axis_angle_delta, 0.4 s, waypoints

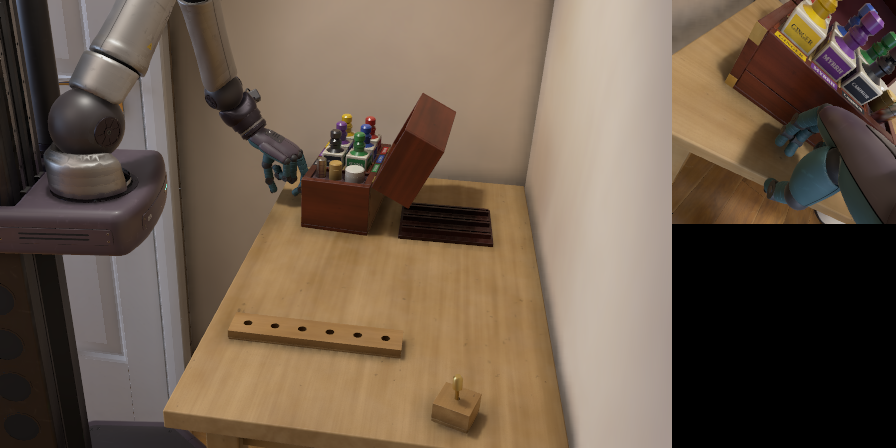R 357 311 23, 6 -1 -100, 97 -22 6, 37, tips 15 19 125, 24 74 126, 6 69 125, -10 40 66, -21 39 60. Base. Camera 442 -1123 667, 1 89 -45, 100 0 3

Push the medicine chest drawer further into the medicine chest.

position: -0.2 0.0 0.0; rotation: 0.00 0.99 0.17 0.2; gripper: 4.1; thumb: 0.0 -0.1 0.0; index: 0.0 0.0 0.0; middle: 0.0 0.9 0.1; ring: 0.0 0.1 -0.1; little: 0.0 0.0 0.0
base: 0.0 0.0 0.0
